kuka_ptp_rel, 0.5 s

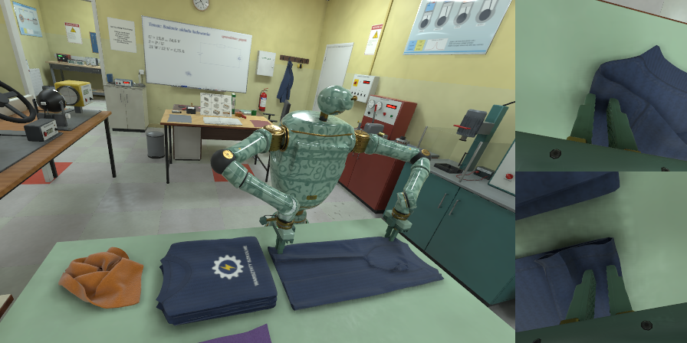R joints 91 57 -114 121 -134 78 139, 386 -254 796, 1 0 -100, -100 2 -1, 16. L joints 95 65 -119 117 -128 73 125, 394 318 797, 1 0 -100, 100 -2 1, 16. Torso joints 292. Base. Camera 1032 -621 1459, -86 30 -41, 28 95 13

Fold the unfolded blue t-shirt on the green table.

R: PTP_REL {A1 -0.21, A2 0.49, A3 -0.11, A4 1.35, A5 -0.84, A6 0.34, A7 0.84}
L: PTP_REL {A1 -0.03, A2 0.98, A3 -0.17, A4 1.14, A5 -0.63, A6 0.20, A7 0.13}
